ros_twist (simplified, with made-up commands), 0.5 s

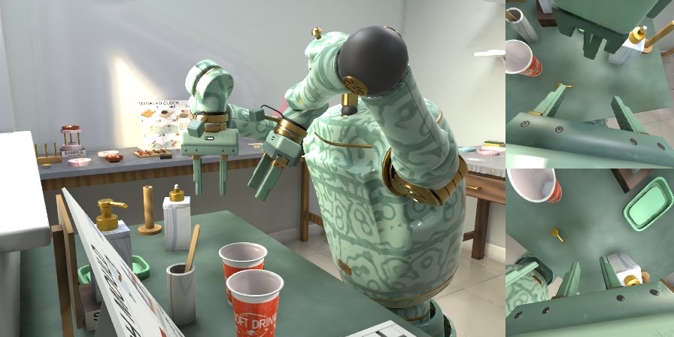R 520 50 959, 1 -1 -100, 95 -31 2, 37. L 420 56 952, 48 -9 -87, -17 -98 1, 84. Base. Camera 712 852 1171, -32 -92 -20, -94 33 0

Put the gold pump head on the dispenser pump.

right_twist: {linear: {x: -0.080, y: 0.168, z: -0.106}, angular: {x: 0.00, y: -0.01, z: -0.08}}
right_gripper: {position: 0.037}
left_twist: {linear: {x: -0.118, y: 0.164, z: 0.101}, angular: {x: 0.11, y: 0.64, z: 0.02}}
left_gripper: {position: 0.084}
cmd_vel: {linear: {x: 0.000, y: 0.000}, angular: {z: 0.000}}
